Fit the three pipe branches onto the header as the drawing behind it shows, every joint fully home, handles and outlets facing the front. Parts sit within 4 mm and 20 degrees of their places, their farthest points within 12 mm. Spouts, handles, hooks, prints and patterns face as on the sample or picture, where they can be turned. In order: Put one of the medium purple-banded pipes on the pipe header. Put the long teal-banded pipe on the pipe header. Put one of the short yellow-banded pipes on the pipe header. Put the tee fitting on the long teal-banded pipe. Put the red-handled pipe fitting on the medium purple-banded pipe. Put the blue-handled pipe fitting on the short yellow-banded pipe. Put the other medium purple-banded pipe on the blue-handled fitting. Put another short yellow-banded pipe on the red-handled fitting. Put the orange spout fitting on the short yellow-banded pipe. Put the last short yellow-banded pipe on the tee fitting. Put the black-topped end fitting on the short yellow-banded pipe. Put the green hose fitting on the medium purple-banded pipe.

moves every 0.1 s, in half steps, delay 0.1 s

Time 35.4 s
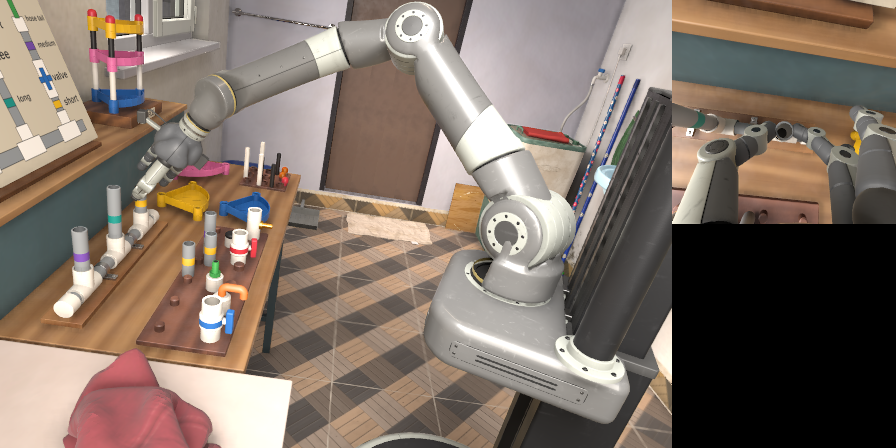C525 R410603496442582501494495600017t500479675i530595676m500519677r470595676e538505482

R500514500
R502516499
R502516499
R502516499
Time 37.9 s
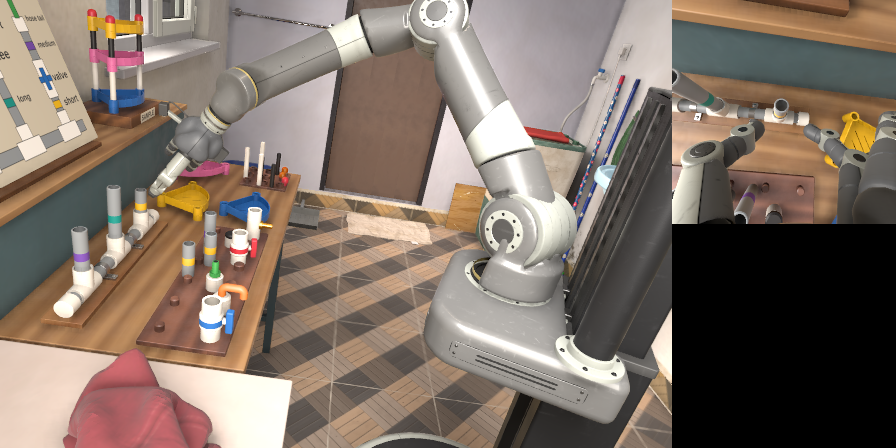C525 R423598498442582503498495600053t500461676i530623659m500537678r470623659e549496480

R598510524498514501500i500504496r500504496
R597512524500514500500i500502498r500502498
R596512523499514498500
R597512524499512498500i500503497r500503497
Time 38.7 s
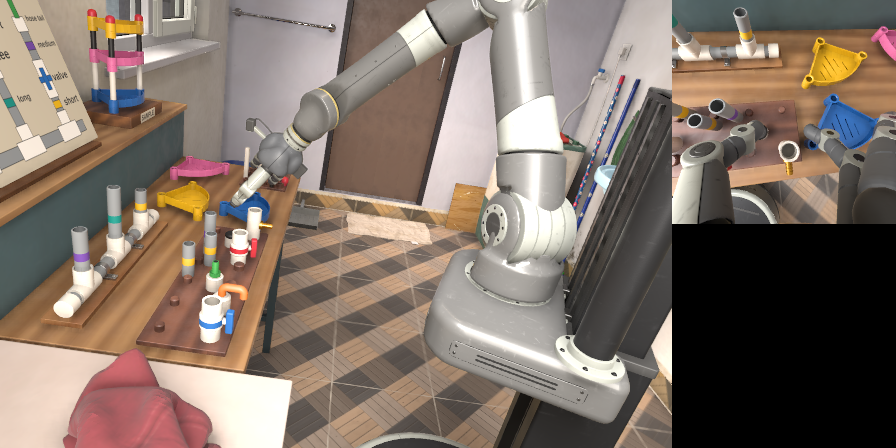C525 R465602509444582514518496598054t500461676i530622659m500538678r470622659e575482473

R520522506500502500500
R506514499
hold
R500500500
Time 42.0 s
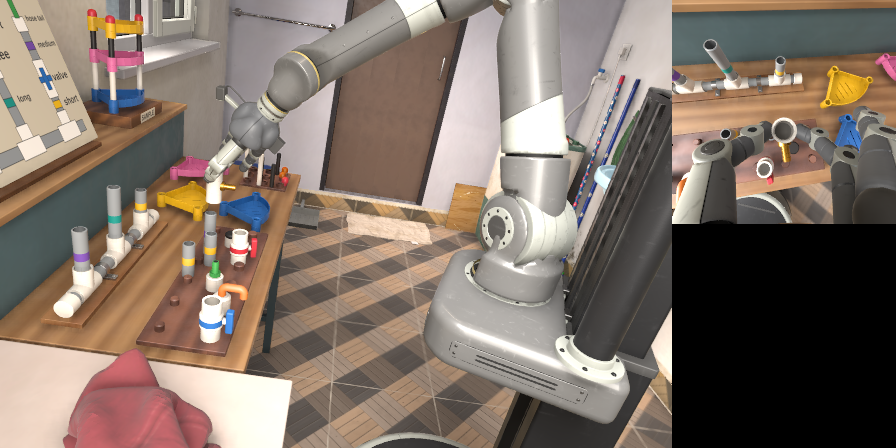C525 R449583488445582515520496598025t500474675i530598675m500523677r470598675e570476457

R436464437
R436464437
R437464438
R444468444
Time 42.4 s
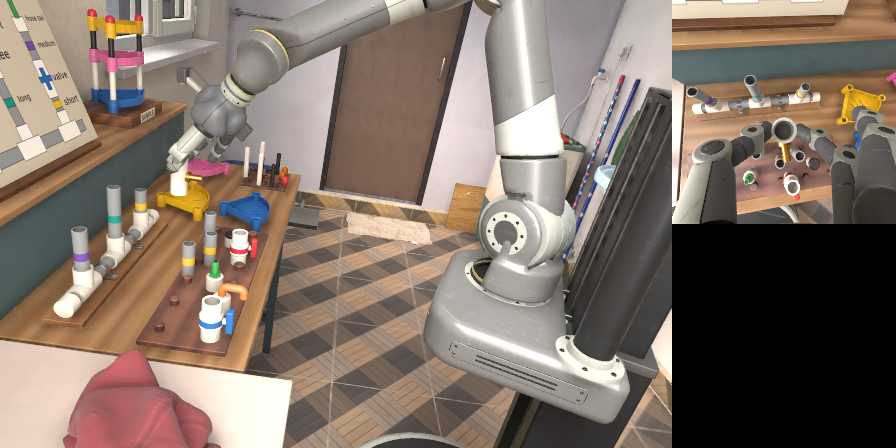C525 R435575474445582515520496598025t500474675i530597676m500523677r470597676e562476452

R455474454499498503500
R467480466
R479486479
R489492490
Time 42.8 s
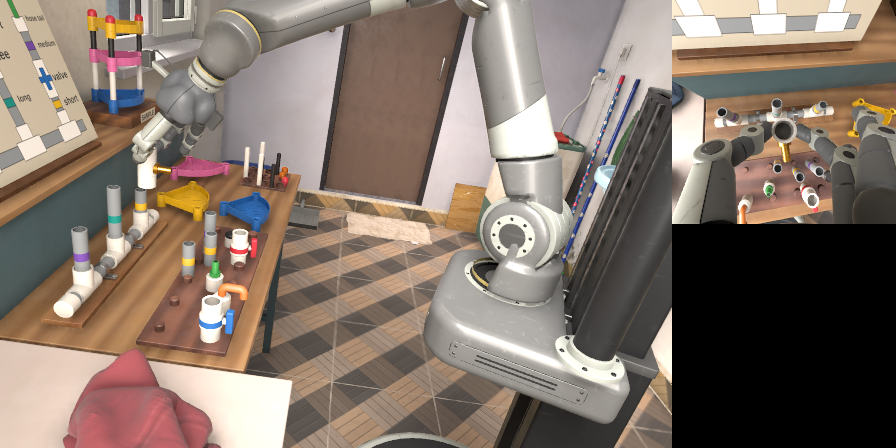C525 R425569464444582514519496598025t500474675i530597676m500523677r470597676e555478450

hold
R500500500500500500500
hold
R497500499
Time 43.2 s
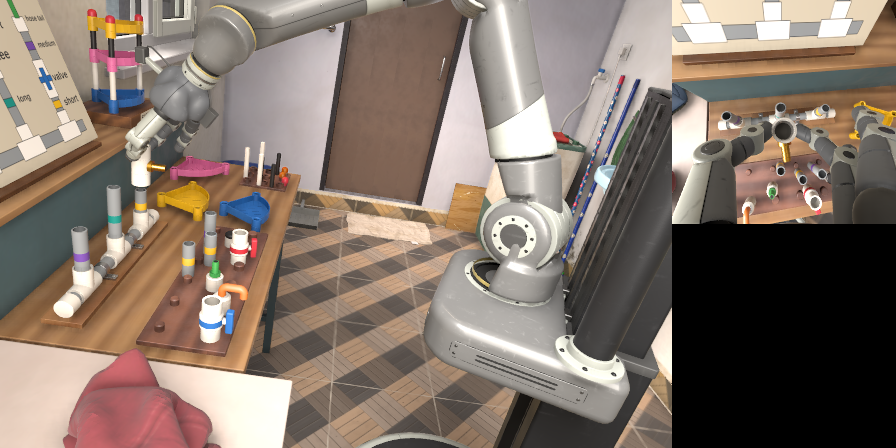C525 R423568462444582514519496598025t500474675i530597676m500523677r470597676e554478449

R486500502500504500500
R469502503502508499500e468516508
R450506505502512499500
R440508507502516499500
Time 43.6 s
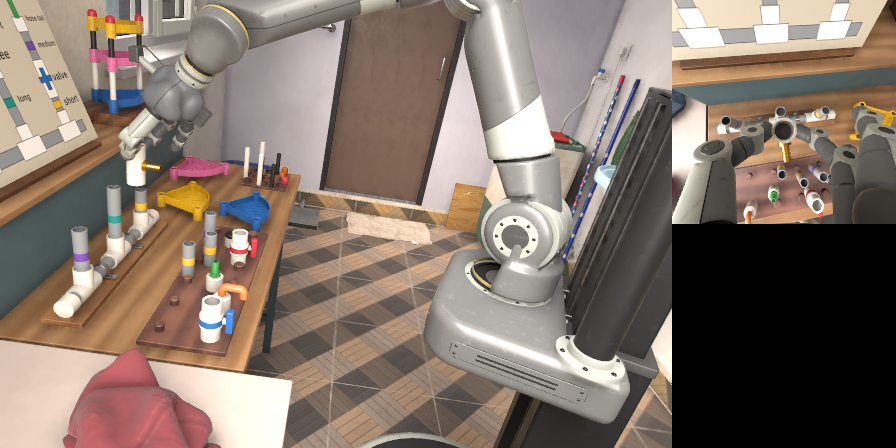C525 R419568462445582516522496597025t500474675i530597676m500523677r470597676e551480450

R451514504502512499500
R474518501502506499500
R493512503
R498506501
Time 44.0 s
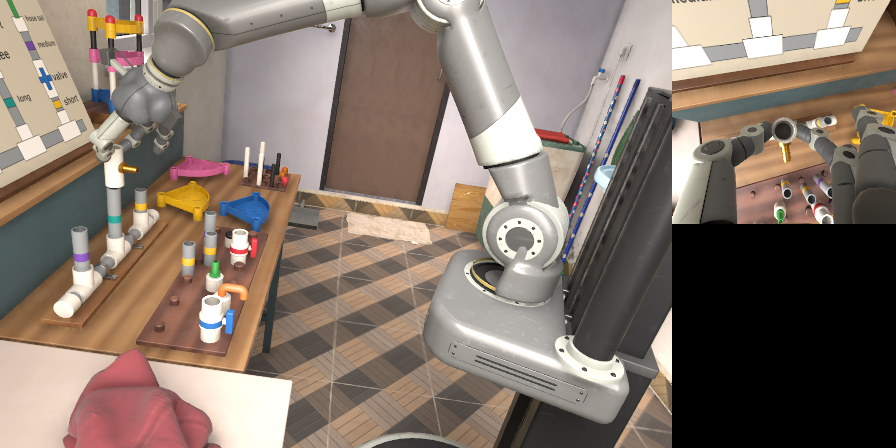C525 R409571464448583521530494595025t500474675i530597676m500523677r470597676e540486450

R500506500
R500508500
R502510499
R502512499
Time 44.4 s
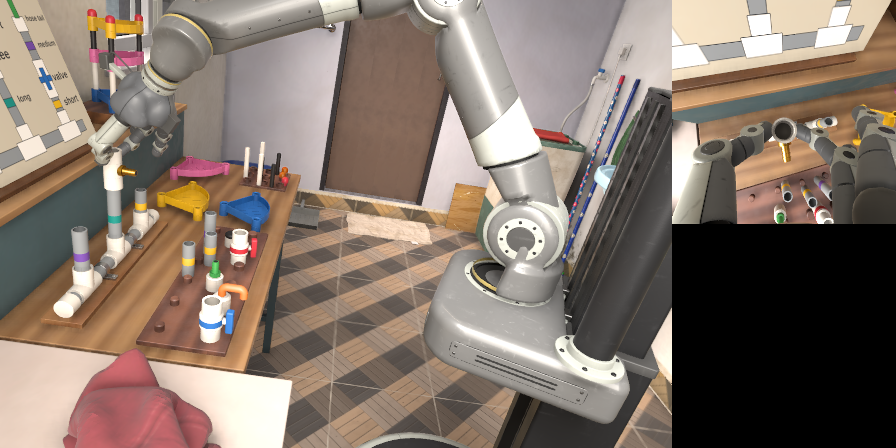C525 R409573464447582522530494595025t500474675i530597676m500523677r470597676e539486450

R502514499
R500518500
hold
hold
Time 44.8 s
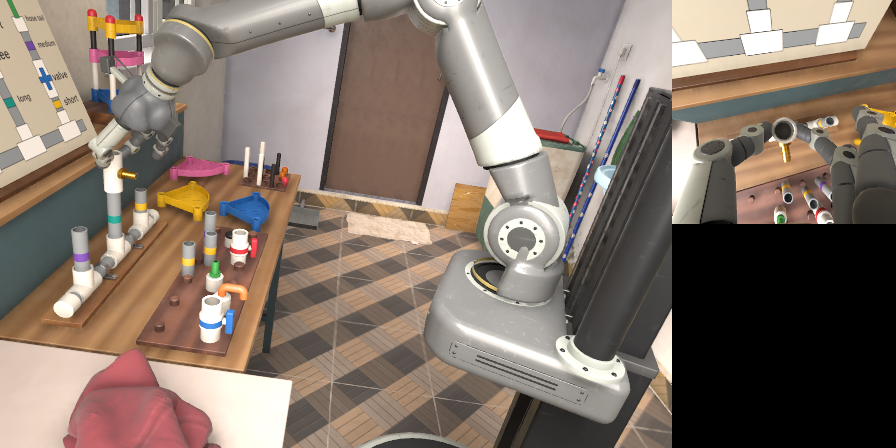C525 R409574464447582522530494595025t500474675i530597676m500523677r470597676e539486450

R500516500
R500520500
R502524499
R500524500
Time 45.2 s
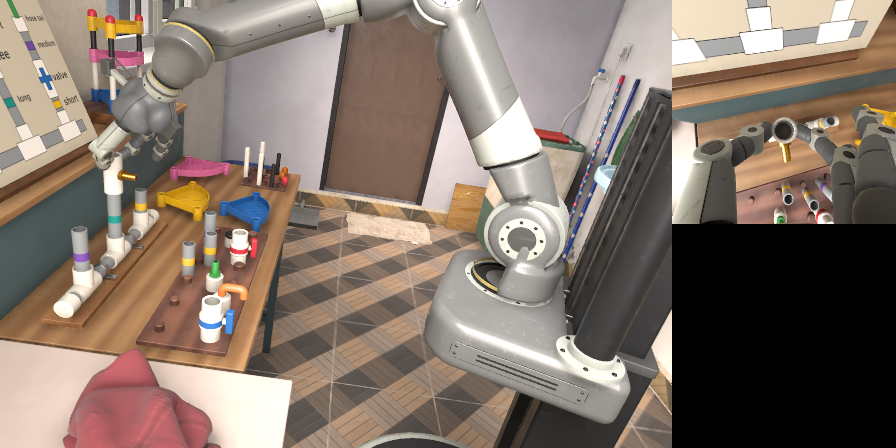C525 R409575464447582522530495595025t500475675i530597676m500523677r470597676e539486450

R501524502
R501526502
R500528500
R502526499
